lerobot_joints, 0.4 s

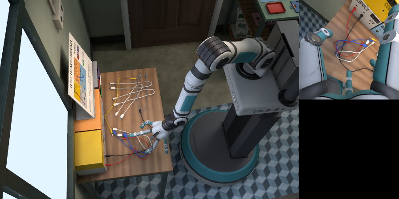R joints -26 50 119 25 -27 104, 579 200 922, 60 7 -80, -17 -96 -22, 132, tips 0 -74 146, 113 -37 129, 44 60 146, -43 60 146, -112 -36 130. Torso joints 849. Base. Camera 628 781 2360, -5 -49 -87, -99 11 0
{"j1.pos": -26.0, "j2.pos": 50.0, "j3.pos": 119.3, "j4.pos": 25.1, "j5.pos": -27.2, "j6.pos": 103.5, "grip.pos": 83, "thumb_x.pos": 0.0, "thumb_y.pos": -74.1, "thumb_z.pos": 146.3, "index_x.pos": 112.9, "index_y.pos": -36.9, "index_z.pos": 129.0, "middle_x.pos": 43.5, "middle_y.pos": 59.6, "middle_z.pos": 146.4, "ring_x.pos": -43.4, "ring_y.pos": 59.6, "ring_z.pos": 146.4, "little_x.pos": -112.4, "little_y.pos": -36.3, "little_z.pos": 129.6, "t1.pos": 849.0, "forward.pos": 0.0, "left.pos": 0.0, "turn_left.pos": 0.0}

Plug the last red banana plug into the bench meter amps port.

{"j1.pos": -19.4, "j2.pos": 49.0, "j3.pos": 114.0, "j4.pos": 0.9, "j5.pos": -8.9, "j6.pos": 78.2, "grip.pos": 65, "thumb_x.pos": 0.0, "thumb_y.pos": -64.0, "thumb_z.pos": 146.4, "index_x.pos": 112.9, "index_y.pos": -37.0, "index_z.pos": 129.2, "middle_x.pos": 32.8, "middle_y.pos": 44.6, "middle_z.pos": 146.5, "ring_x.pos": -32.7, "ring_y.pos": 44.6, "ring_z.pos": 146.5, "little_x.pos": -112.6, "little_y.pos": -36.3, "little_z.pos": 129.4, "t1.pos": 849.0, "forward.pos": 0.2, "left.pos": 0.0, "turn_left.pos": 0.0}
